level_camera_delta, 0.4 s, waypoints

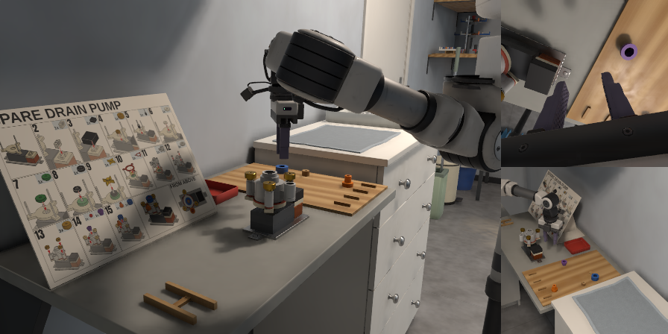R 76 229 1012, 0 100 0, -7 0 100, 42. Base. Camera 363, 0 26 97, 100 -1 0

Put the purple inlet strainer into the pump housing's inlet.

R498556573501500500500
